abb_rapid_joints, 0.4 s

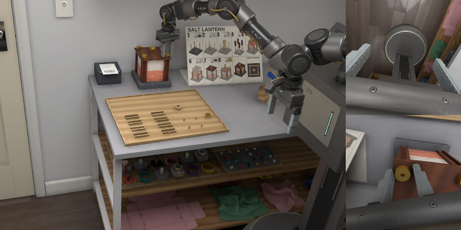R joints -40 142 -35 60 -3 67 18, 460 -739 177, 0 0 -100, 94 33 0, 34. L joints 161 15 -122 117 -46 56 -165, 370 112 307, 0 0 -100, 0 -100 0, 110. Torso joints 569. Base. Camera 1111 1043 982, -32 -79 -52, -94 33 8
T_ROB_R: MoveAbsJ [-39.8,141.8,-35.2,60.1,-3.4,67.0,17.6], vmax, fine, tool0;
T_ROB_R: g_MoveTo 33.9;
T_ROB_L: MoveAbsJ [161.5,14.5,-122.4,116.8,-45.5,56.4,-164.6], vmax, fine, tool0;
T_ROB_L: g_MoveTo 110.0;
Set_torso [569.0];
Set_base [0.0,0.0,0.0];

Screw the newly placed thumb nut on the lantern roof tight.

T_ROB_R: MoveAbsJ [-41.8,142.7,-43.9,58.9,19.7,66.6,-21.1], vmax, fine, tool0;
